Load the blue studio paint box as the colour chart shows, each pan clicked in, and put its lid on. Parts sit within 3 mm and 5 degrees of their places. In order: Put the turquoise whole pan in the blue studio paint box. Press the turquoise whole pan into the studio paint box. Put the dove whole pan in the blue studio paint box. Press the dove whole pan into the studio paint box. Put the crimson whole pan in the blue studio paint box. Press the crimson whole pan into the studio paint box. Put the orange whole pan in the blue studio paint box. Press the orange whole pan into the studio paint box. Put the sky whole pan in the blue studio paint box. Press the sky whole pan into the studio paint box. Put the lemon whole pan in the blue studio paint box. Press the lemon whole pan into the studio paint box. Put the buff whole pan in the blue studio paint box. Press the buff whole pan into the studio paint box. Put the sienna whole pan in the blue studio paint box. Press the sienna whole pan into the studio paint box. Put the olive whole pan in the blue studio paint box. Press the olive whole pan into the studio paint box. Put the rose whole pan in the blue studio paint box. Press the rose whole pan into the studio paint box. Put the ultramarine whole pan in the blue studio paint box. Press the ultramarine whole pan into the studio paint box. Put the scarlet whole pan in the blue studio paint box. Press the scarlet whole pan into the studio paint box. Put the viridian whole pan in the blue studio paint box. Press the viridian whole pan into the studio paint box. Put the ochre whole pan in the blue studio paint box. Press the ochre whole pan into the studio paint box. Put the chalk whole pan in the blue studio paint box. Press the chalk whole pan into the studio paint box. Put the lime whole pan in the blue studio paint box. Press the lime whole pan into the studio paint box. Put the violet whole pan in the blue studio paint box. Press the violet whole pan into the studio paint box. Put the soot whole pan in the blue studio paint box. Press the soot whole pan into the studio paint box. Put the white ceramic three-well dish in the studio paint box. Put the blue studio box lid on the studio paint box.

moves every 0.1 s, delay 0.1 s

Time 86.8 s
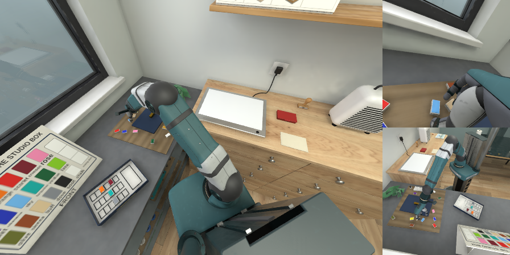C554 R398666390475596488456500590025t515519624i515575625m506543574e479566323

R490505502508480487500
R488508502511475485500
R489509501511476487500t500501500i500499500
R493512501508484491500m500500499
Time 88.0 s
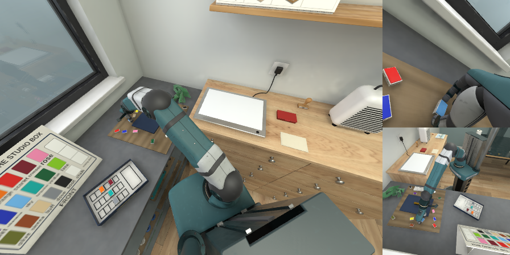C554 R394673391500600500426500567018t515524624i515569625m506543574e474574325

Rt499500500i500499500
Rm500500499
R500500500500501501500
R496500501497506503500t500502500i500498500
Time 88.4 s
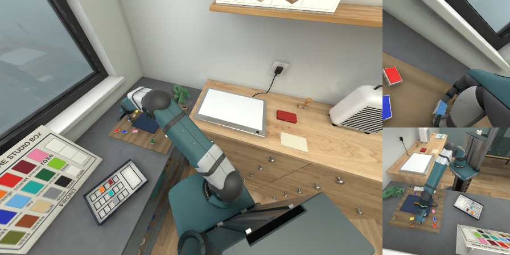C554 R394673391500600500426500567016t515524624i515568626m506543574e474574325

R493500502494512506500m500500499
R495501502491518510500
R499501502490522513500
R502501501490524516500i500498499
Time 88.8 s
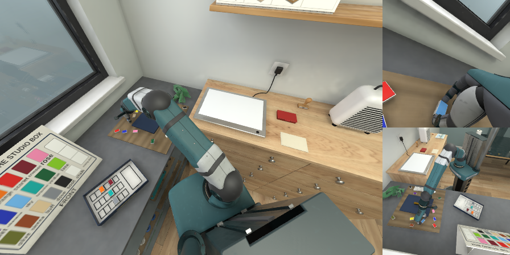C554 R392673392488599491440500580016t515525625i515567626m506543573e474575325

R503502501491523517500
R505502500492522519500
R505503500492521520500
R505503500493520522500
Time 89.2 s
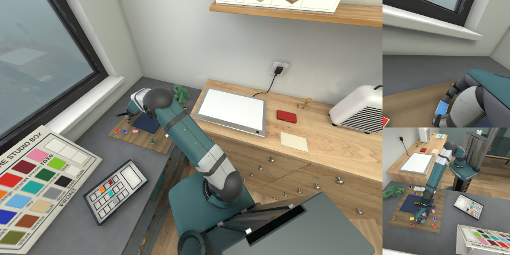C554 R392673392461591487468500595016t515525625i515567625m506543573e475573325

R505504500495519524500
R505504499497517526500
R504504498498513524500
R501503499499505509500
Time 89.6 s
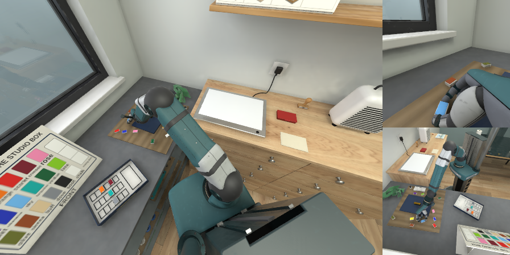C554 R392674392430571495493500600016t515524625i515567625m506543573e476572326

R499501500500497495500
R498500501501496491500
hold
R500501500
